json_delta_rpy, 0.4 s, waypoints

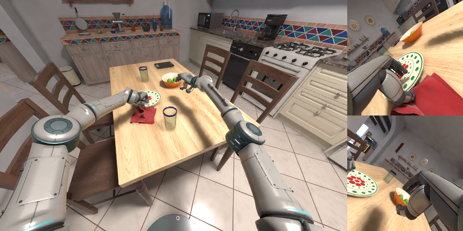R 851 -67 157, 52 35 -78, 65 42 63, 45, tips 15 18 122, 21 77 123, 4 77 123, -13 78 119, -28 80 107. L 796 170 41, 24 -5 -97, -96 16 -24, 50, tips 15 -15 122, 21 -79 123, 4 -80 123, -13 -80 120, -28 -81 106. Camera 133 -3 544, 73 -3 -69, -4 -100 0

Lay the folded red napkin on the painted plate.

{"right": {"position": {"x": -0.1, "y": -0.2, "z": 0.1}, "thumb": {"thumb_x": 0.1, "thumb_y": -0.2, "thumb_z": 0.0}, "middle": {"middle_x": 0.0, "middle_y": -0.8, "middle_z": 0.0}, "little": {"little_x": 0.0, "little_y": 0.1, "little_z": -0.2}}, "left": {"position": {"x": -11.9, "y": -2.3, "z": 41.3}, "rotation": {"roll": 0.8, "pitch": 4.1, "yaw": 0.1}, "thumb": {"thumb_x": 0.1, "thumb_y": 0.0, "thumb_z": 0.0}, "index": {"index_x": 0.0, "index_y": -0.2, "index_z": 0.0}, "middle": {"middle_x": 0.0, "middle_y": -0.1, "middle_z": 0.0}, "ring": {"ring_x": 0.0, "ring_y": 0.7, "ring_z": 0.0}, "little": {"little_x": -0.2, "little_y": 0.0, "little_z": 0.0}}}
